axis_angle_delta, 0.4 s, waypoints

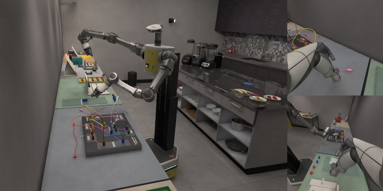R 553 -430 422, -41 19 -89, 42 91 1, 14, tips 16 29 122, 18 73 123, 7 47 80, -11 44 71. L 712 9 150, 39 -47 -79, -77 -63 0, 18, tips 16 -26 122, 18 -75 123, 7 -47 80, -11 -43 71. Base. Camera 1321 1700 759, -52 -79 -32, -84 54 4

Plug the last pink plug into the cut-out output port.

right position: 0.0 0.0 0.0; gripper: 1.4; thumb: 0.0 0.0 0.0; index: 0.0 0.0 0.0; middle: 0.0 0.0 0.0; ring: 0.0 0.0 -0.1
left position: 8.2 -4.6 -12.4; rotation: -0.03 0.00 -1.00 19.0; gripper: 1.8; thumb: 0.0 0.0 0.0; middle: 0.0 0.0 0.0; ring: 0.0 0.0 0.0
base: 0.0 0.0 0.0
